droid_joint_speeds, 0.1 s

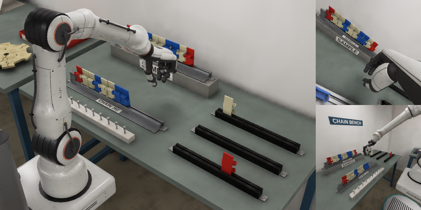R joints -8 2 122 -22 21 17, 616 77 152, 5 0 -100, 100 0 5, 22, tips 21 45 176, 33 88 178, 9 88 178, -14 56 92, -30 56 84. Torso joints 516. Base. Camera -471 -874 1097, 60 53 -60, 65 -76 -2

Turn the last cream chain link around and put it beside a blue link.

[0.46, 0.31, -0.41, 0.99, 0.11, -1.35, 0.84, 0.000, 0.000, 0.000, 0.000, 0.000, 0.000, 0.000, 0.000, 0.000, 0.000, 0.000, 0.000, 0.000, 0.000, 0.000, 0.000, 0.000, 0.000, 0.00]
